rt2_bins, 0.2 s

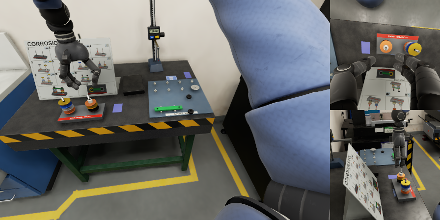R 774 80 168, 1 1 -100, 24 97 1, 50, tips 0 -37 177, 15 36 178, -15 36 178. Base. Camera 133 -34 530, 67 -27 -69, -38 -93 0

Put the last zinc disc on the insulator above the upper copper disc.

0 125 92 126 128 128 128 170 128 128 128 128 128 128 128 128 128 128 128 128
